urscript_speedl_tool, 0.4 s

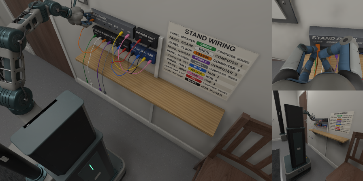R -300 648 1054, 49 64 59, 35 48 -80, 9, tips 0 -14 157, 21 0 125, 0 14 160, -14 0 159. Base. Camera 1693, 0 80 61, 100 0 0

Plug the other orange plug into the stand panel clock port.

speedl(in_tool([-0.008, 0.002, -0.011, 0.00, 0.00, 0.00]), a=5)
rq_move(255)
set_thumb([0.000, 0.000, 0.000])
set_index([0.000, 0.000, 0.000])
set_middle([0.000, 0.000, 0.000])
set_ring([0.000, 0.000, 0.000])
set_base([0.000, 0.000, -0.002])
